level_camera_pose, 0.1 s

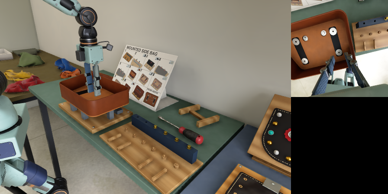R -211 310 753, 1 100 1, 71 0 -70, 40. Base. Camera 477, 1 41 91, 100 -2 0
R447578438501600501571500430040 B500500500

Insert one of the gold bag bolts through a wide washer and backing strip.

R453570436500600500572500430040
